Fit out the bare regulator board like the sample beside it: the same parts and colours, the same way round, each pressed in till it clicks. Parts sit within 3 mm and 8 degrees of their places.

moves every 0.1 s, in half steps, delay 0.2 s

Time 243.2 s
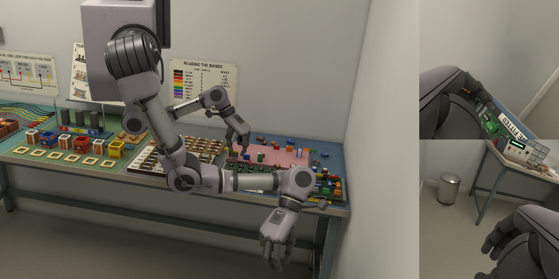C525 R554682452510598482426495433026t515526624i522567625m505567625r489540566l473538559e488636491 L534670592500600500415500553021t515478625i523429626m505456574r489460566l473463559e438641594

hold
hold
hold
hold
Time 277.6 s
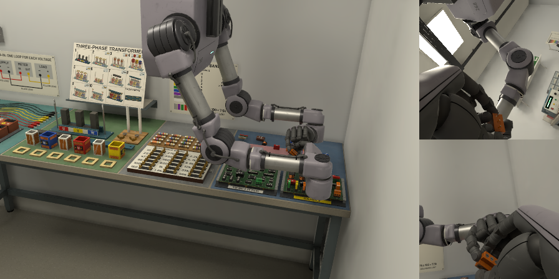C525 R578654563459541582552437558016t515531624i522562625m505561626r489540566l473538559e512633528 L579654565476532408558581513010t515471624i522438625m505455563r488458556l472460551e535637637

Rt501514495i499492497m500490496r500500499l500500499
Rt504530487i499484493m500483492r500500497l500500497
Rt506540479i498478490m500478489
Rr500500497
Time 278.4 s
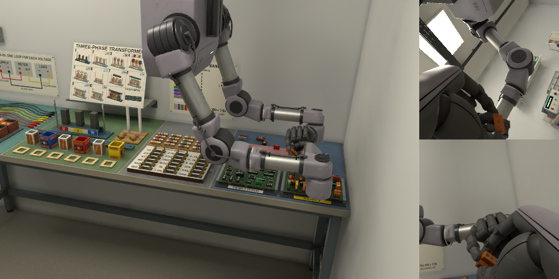C525 R578654563459541582552437558009t515535623i522559625m505559625r489540562l473538556e512633528 L579654565476532408558581513010t515471624i522438625m505455563r488458556l472460551e535637637

Rm500479488r500501497l500501498 Lt501497499i500503499
Lt500501500i500499500
Rr500501498l500501498
Li500499500
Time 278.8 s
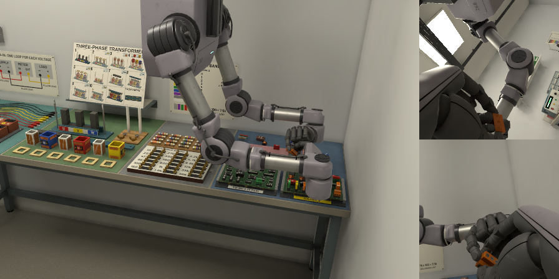C525 R578654563459541582552437558009t515535623i522559625m505559625r488541558l473539553e512633528 L579654565476532408558581513011t515472624i522438625m505455563r488458556l472460551e535637637

Lt500501500
Rr500502499l500501499 Lt500503500i500497500
Lt500507500i501493500m500501503r500501503l500501502
Lt500506500m500501507r500502506l500501504
Lt500502500m500502507r500502506l500501504
Lm500500506r500501506l500501505
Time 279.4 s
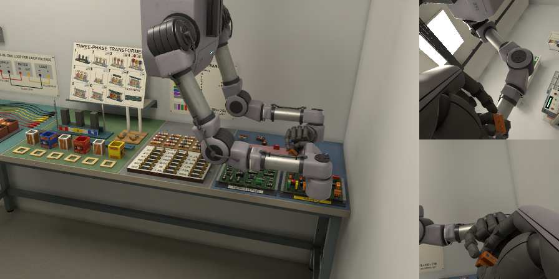C525 R578655563459541582552437558009t515535623i522559625m505559625r488543556l472540550e512634528 L579654565476532408558581513019t515478624i522432626m505456565r488458557l472460552e535637637

Li500499500m500500505r500500504l500501504
L501500502r500500503l500501504
L502496510
L505492522
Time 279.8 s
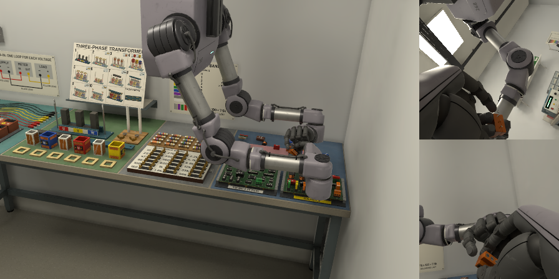C525 R578655563459541582552437558009t515535623i522559625m505559625r488543556l472540550e512634528 L579654565476532408558581513021t515479624i523429626m505457573r489460565l473462558e535637637

L507488536
L510486542
L506490528
hold
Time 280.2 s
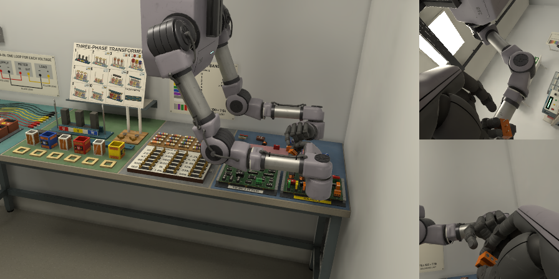C525 R578655563459541582552437558009t515535623i522559625m505559625r488543556l472540550e512634528 L580652571476532408558581513021t515479624i523429626m505457574r489460566l473462560e535637641

L500500500500500500500
hold
R499502498499500498500 L501502502503498501500
R491506489491502495500 L501506513511488506500
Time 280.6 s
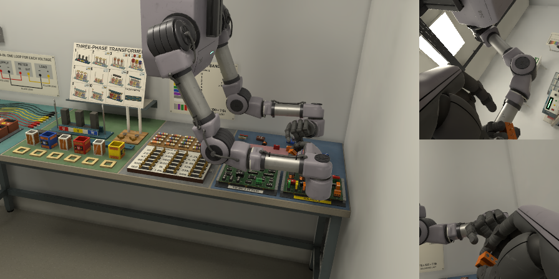C525 R578655563459541582552437558009t515535623i522559625m505559625r488543556l472540550e512634528 L581651573476532408558580513021t515479624i523429626m505457574r489460566l473462560e536637644

R482510480483504492500 L500510524518480512500
R474512477479504492500 L497512532523474512500
R476512476479504492500 L499512531523474512500
R478512475481504491500 L500510529524474514500
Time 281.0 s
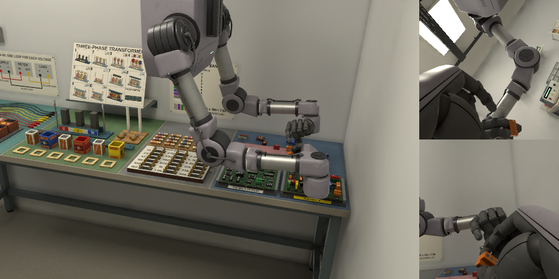C525 R576656560462549579551440562009t515535623i522559625m505559625r488543556l472540550e509635528 L581653577483540410551581527021t515479624i523429626m505457574r489460566l473462560e532638648

R478512475480504489500 L500510530524474514500
R476512476478502490500 L499510531524474514500
R476514476478502490500 L500512530524472514500
R476512476481504491500 L502512528523474512500
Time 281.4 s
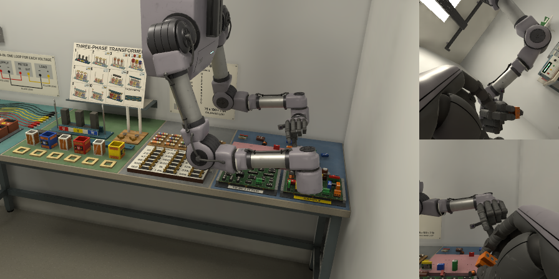C525 R571659554469563571549447569009t515535623i522559625m505559625r488543556l472540550e501638526 L582655584496555417536578550021t515479624i523429626m505457574r489460566l473462560e522639660

R476512476481504491500 L502512528525474513500
R476514476478504490500 L502510528525474513500
R477514478478504490500 L502510528523474512500
R477512478478504490500 L502512528523474512500
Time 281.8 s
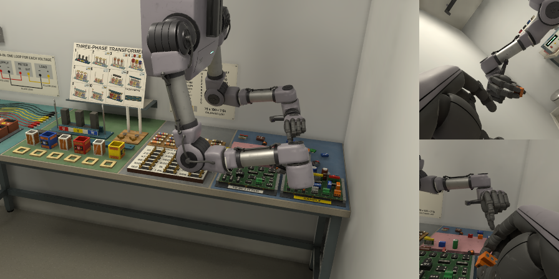C525 R567662549474574562548454575009t515535623i522559625m505559625r488543556l472540550e494640525 L583658589504568427520571567021t515479624i523429626m505457574r489460566l473462560e514638669

R476514476478502490500 L500512529525474513500
R478514475481502491500 L502512528524474514500
R478512475481504491500 L503512527523474512500
R477512478479504492500 L503512525525474511500
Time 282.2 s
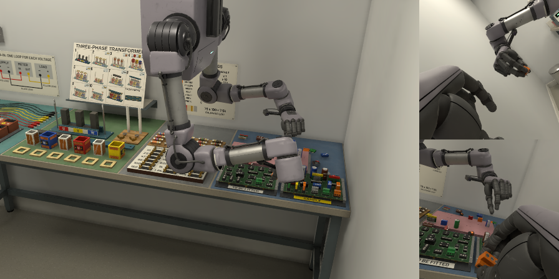C525 R561666543483586548546464581009t515535623i522559625m505559625r488543556l472540550e486641525 L583661597510582444496556582021t515479624i523429626m505457574r489460566l473462560e506637673

R475514478478504490500 L501512526525474513500
R477514478478504490500 L503512527525474513500
R479514477481504491500 L503514527525474513500
R479514477481504491500 L503514527524474514500
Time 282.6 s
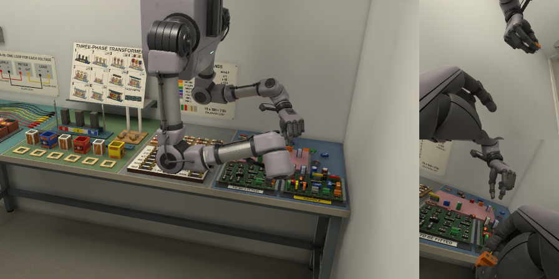C525 R556669537490593534547474584009t515535623i522559625m505559625r488543556l472540550e479642525 L584664604511592462475540588021t515479624i523429626m505457574r489460566l473462560e500637670

R476514476478504490500 L503512527525474513500
R475514478478504490500 L503512527525474513500
R476516476478502490500 L505514526525474513500
R476516476478504490500 L505514526525474513500
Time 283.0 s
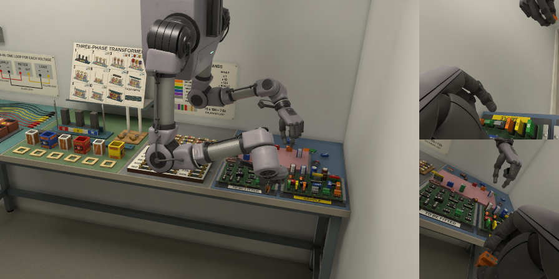C525 R552672532497598522548483586009t515535623i522559625m505559625r488543556l472540550e471642527 L585667610508597478457523587021t515479624i523429626m505457574r489460566l473462560e496639663

R478514479481504491500 L504512524524476514500
R485508487487502495500 L502508514517486508500
hold
hold
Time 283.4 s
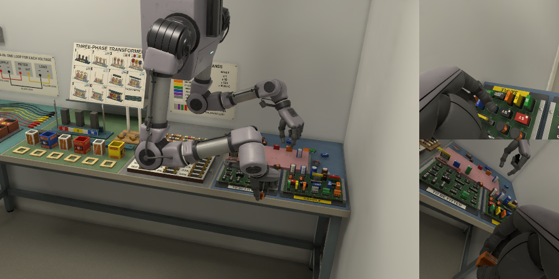C525 R547676526505600505550493586009t515535623i522559625m505559625r488543556l472540550e462641530 L585670617500600498438501579021t515479624i523429626m505457574r489460566l473462560e495641651

L500500500
Ri498479490m500478487 B500500501
B499507507
B498520518
B497535530
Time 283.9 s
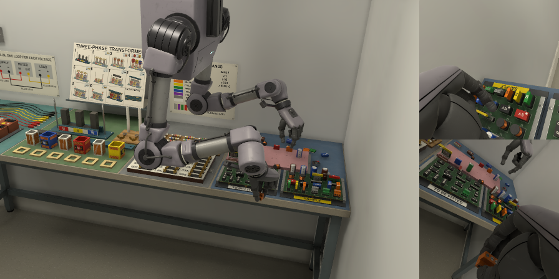C525 R547676526505600504550494587009t515535623i522559625m505559625r488543556l472540550e462641530 L585670617500600500438500579021t515479624i523429626m505457574r489460566l473462560e495641649

B496547540
B494555547
B493559551
B493559551
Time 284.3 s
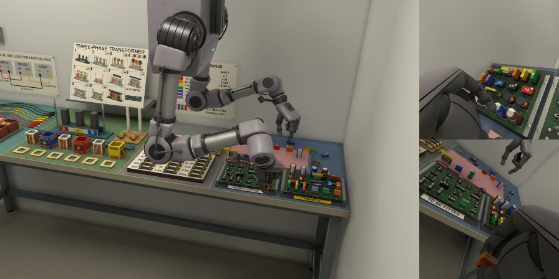C525 R555676545504600504542494590009t515535623i522559625m505559625r488543556l472540550e469641542 L586670638500600500432500573021t515479624i523429626m505457574r489460566l473462560e493641663

B494554547
B495546541
B496534531
B498519517
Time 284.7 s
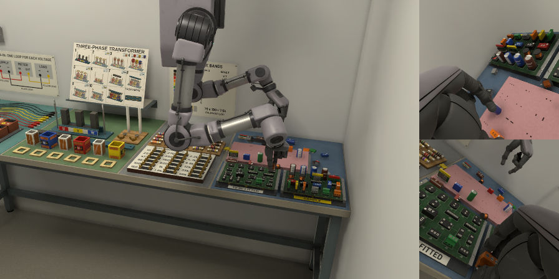C525 R564676581504600505529494596009t515535623i522559625m505559625r488543556l472540550e481641566 L581670678500600500422500562021t515479624i523429626m505457574r489460566l473462560e486641689

hold
hold
hold
hold
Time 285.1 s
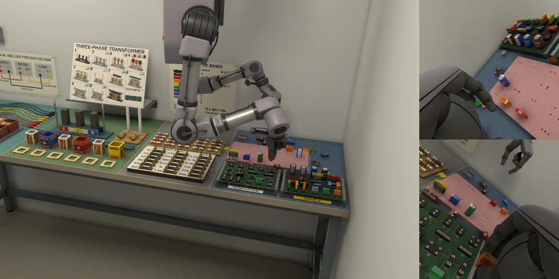C525 R567676596503600505523495597009t515535623i522559625m505559625r488543556l472540550e484641576 L577670694500600500418500557021t515479624i523429626m505457574r489460566l473462560e482641699

hold
hold
R501538502
R502576504
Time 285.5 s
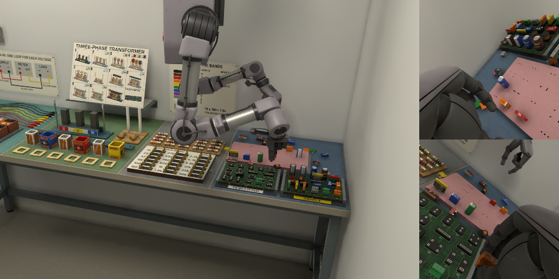C525 R567676595503600505523494597009t515535623i522559625m505559625r488543556l472540550e484641575 L577670693500600500418500558021t515479624i523429626m505457574r489460566l473462560e482641698

R500590504500498500500
R501588502
R501572502
R501556502
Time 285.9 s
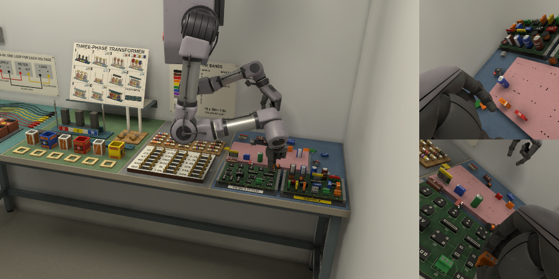C525 R567689596503600505522494597009t515535623i522559625m505559625r488543556l472540550e484641577 L577670693500600500418500558021t515479624i523429626m505457574r489460566l473462560e482641698

R500530500
hold
hold
hold
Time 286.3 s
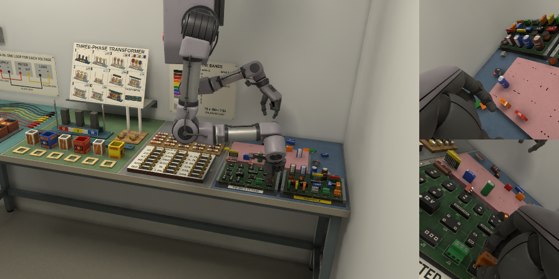C525 R567701596503600505522494597009t515535623i522559625m505559625r488543556l472540550e485642579 L577670693500600500418500558021t515479624i523429626m505457574r489460566l473462560e482641698

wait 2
R500506500
R503512501502500499500
R503510501
hold
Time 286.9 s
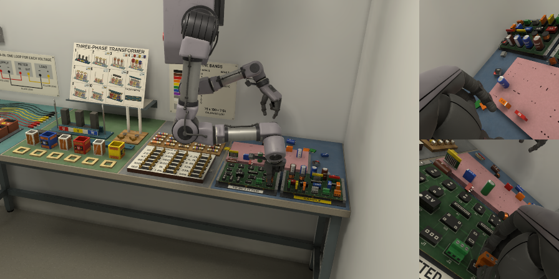C525 R567701596503600505522494597009t515535623i522559625m505559625r488543556l472540550e485642579 L577670693500600500418500558021t515479624i523429626m505457574r489460566l473462560e482641698

hold
R500504500t506539478m500477486
R498508501t506540477i498478490
R498508501
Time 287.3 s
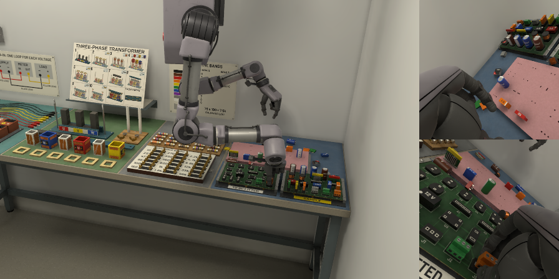C525 R567702596504600506522494597009t515535623i522559625m505559625r488543556l472540550e485642578 L577670693500600500418500558021t515479624i523429626m505457574r489460566l473462560e482641698

R497510499
R496512500
R496516500
R493518499
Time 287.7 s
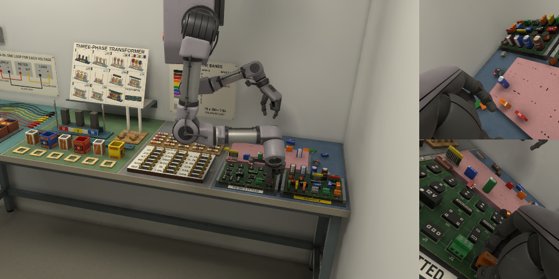C525 R567704596504600506522493597009t515535623i522559625m505559625r488543556l472540550e485642578 L578670693500600500418500558021t515479624i523429626m505457574r489460566l473462560e482641698

R491520500
R491524500
R490524498t507541476i498477490m500478489
R490524498
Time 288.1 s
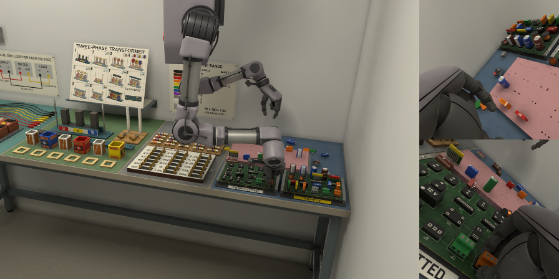C525 R567705596505600506522493597009t515534623i521559625m505558624r488543556l472540550e485641578 L578670693500600500418500558021t515479624i523429626m505457574r489460566l473462560e482641698

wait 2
R488528497
R488530497
R488534497
R486536498
hold
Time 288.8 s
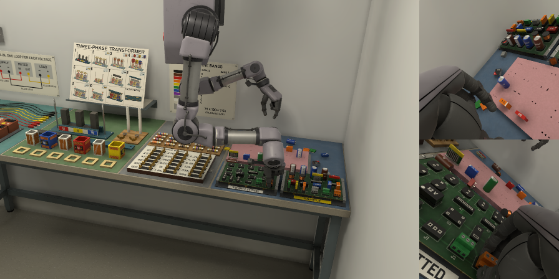C525 R567705596505600507522492597009t515534623i521558625m505558623r488543556l472540550e484641578 L578670693500600500418500558021t515479624i523429626m505457574r489460566l473462560e482641698

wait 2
R489526496
R492518497
R497510499
R500502500t505533485i499483493m500484493
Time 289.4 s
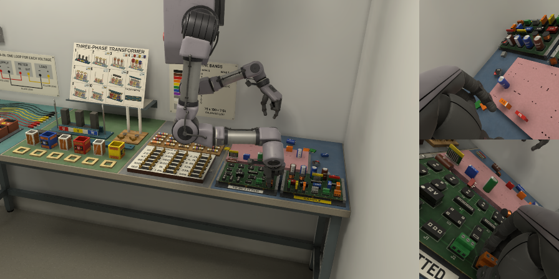C525 R567705596505600507522492597009t514534623i521558625m505558623r488543556l472540550e484641578 L578670693500600500418500558021t515479624i523429626m505457574r489460566l473462560e482641698

R500502500t501512496i500494498m500494498
Rt500499500i500500499m500500499
Ri500501500
Rm500500499
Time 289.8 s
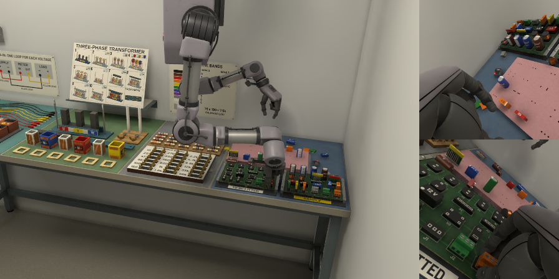C525 R567705596504600506522493597010t515534623i521559625m505558624r488543556l472540550e485642578 L577670693500600500418500558021t515479624i523429626m505457574r489460566l473462560e482641698

Rt500500499i500501500m500500499
Rt500498500i500502500m500502500
Rt500494500i501507500m500507501r500499503l500499503
Rt500494501m500509501r500497506l501498505
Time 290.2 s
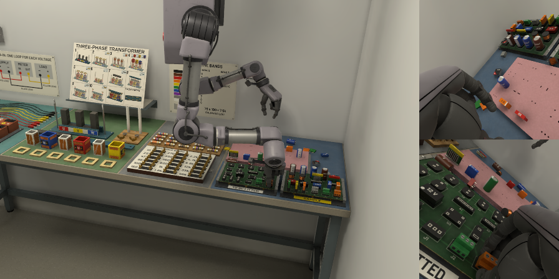C525 R567705596504600506522494597014t515531623i522561625m505560623r488543556l472540550e485642579 L578670693500600500418500558021t515479624i523429626m505457574r489460566l473462560e482641698

Rt500497501m500505501r500497507l501498506
R500498500i500501500m500501501r500498506l500499505
R500492500r500500504l500499504
R500484500m500499500r500500503
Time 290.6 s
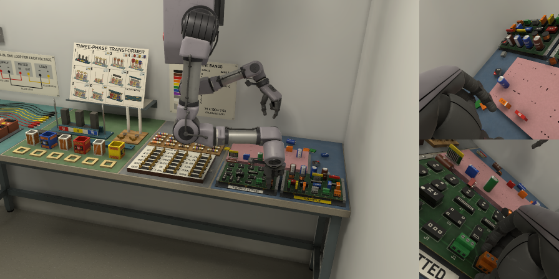C525 R567705596504600506522494597027t514526624i522567625m505568625r489540562l473538556e485642579 L577670693500600500418500558021t515479624i523429626m505457574r489460566l473462560e482641698

R500472500
R500458500
R500444500
R500432500
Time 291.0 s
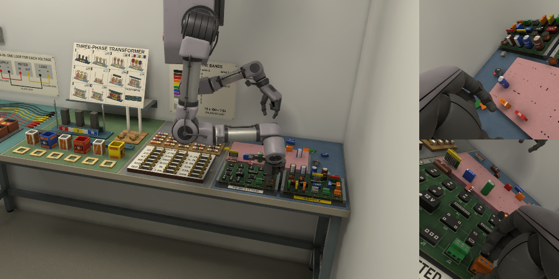C525 R567700596504600506522494597026t514526624i522567625m505567625r489540566l473537559e485642578 L577670693500600500418500558021t515479624i523429626m505457574r489460566l473462560e482641698

R500428500
R500434500501500502500
R500458500
hold
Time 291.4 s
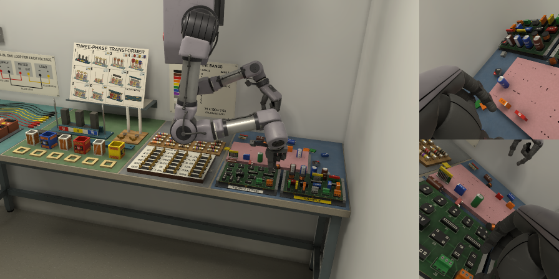C525 R567685596504600506522494597026t514526624i522567625m505567625r489540566l473537559e483641577 L577670693500600500418500558021t515479624i523429626m505457574r489460566l473462560e482641698

R500500500
hold
B500499500
B501494503
B502484509
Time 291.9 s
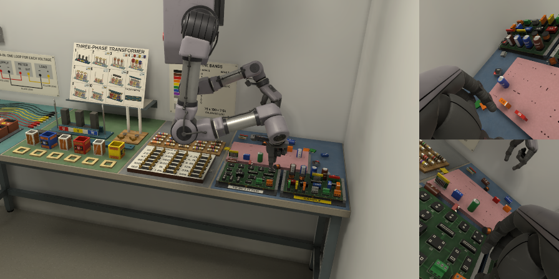C525 R567682596503600506522494597026t514526624i522567625m505567625r489540566l473537559e484641576 L577670693500600500418500558021t515479624i523429626m505457574r489460566l473462560e482641698

B503472516
B505461521
B506452527
B508444531
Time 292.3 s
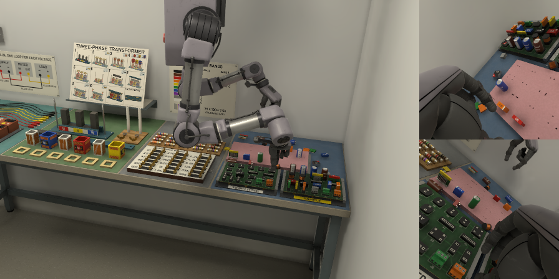C525 R569682591503600506519494598026t514526624i522567625m505567625r489540566l473537559e486641570 L577670688500600500416500555021t515479624i523429626m505457574r489460566l473462560e481641692

B509439534
B509436536
B509435537
B509436536
